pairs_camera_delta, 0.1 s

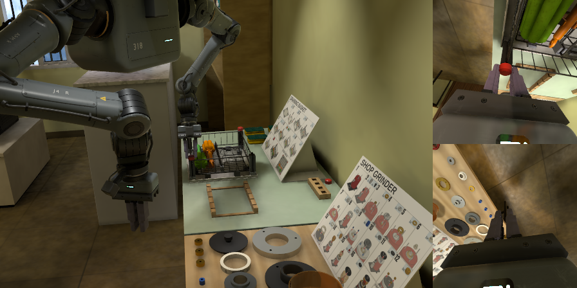R -177 185 962, 4 94 34, -98 -3 19, 12. L -103 47 1722, 8 99 -8, 99 -7 7, 25. Base. Camera 742, -4 -94 -34

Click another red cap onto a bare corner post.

R: position x=+0 y=-1 z=-1 | L: rotation rx=-0.2 ry=+0.0 rz=+0.0 grip=+15 | base forward=+0 left=+0 turn_left=+0.0
